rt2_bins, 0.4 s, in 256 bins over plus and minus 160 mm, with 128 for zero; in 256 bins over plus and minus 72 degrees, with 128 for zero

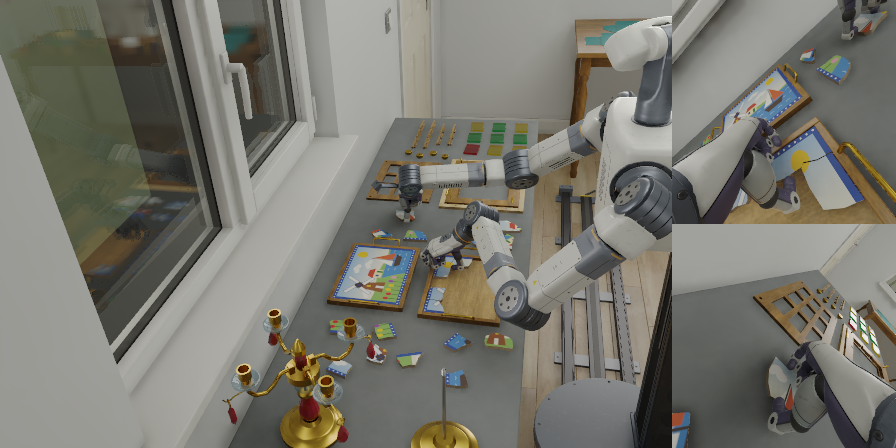R 664 -365 3, 0 1 -100, 21 -98 -1, 29, tips 17 18 107, 16 78 108, 6 45 64, -10 43 57, -22 41 52. L 510 -79 14, 1 0 -100, -100 4 -1, 31, tips 16 -14 108, 16 -77 109, 6 -44 64, -10 -41 57, -22 -41 52. Base. Camera 313 1415 1126, 27 -81 -53, -96 -26 -9

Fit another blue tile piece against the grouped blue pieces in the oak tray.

0 128 128 130 128 128 128 219 128 128 128 128 128 128 128 128 128 128 128 128 128 128 128 128 128 130 128 128 128 167 128 128 128 128 128 128 128 128 133 128 128 131 128 128 131 128 128 128
